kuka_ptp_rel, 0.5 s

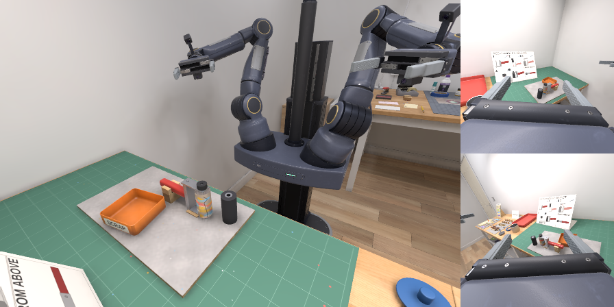R joints 23 -34 -17 128 62 70 83, 311 -257 326, 78 61 -13, 59 -79 -15, 110. L joints 24 -35 -17 128 65 71 76, 308 258 343, 80 -60 -7, -60 -80 1, 110. Torso joints 405. Base. Camera 860 257 396, -73 -51 -45, -55 83 -4

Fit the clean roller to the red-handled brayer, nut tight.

R: PTP_REL {A1 0.04, A2 -0.18, A3 -0.08, A4 0.03, A5 -0.08, A6 0.13, A7 0.05}
L: PTP_REL {A1 0.04, A2 -0.18, A3 -0.07, A4 0.03, A5 -0.08, A6 0.13, A7 0.07}
SET_base({forward 58.3, left -0.5, turn_left 2.81})
